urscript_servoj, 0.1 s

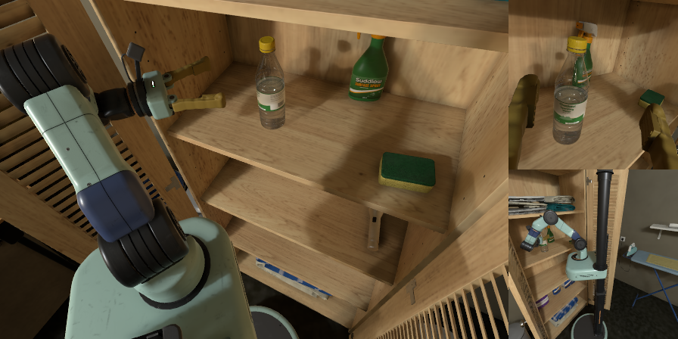R joints -16 34 110 -77 96 -30, 350 -144 1302, 4 -100 -5, -100 -4 -9, 100. Torso joints 933. Camera -128 -125 1611, 61 -9 -78, -28 -95 -11
servoj([-0.2774, 0.5910, 1.9117, -1.3503, 1.6677, -0.5320])
rq_move(0)
set_torso([0.933])

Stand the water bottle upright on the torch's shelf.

servoj([-0.2610, 0.6560, 1.9056, -1.4120, 1.6681, -0.5620])
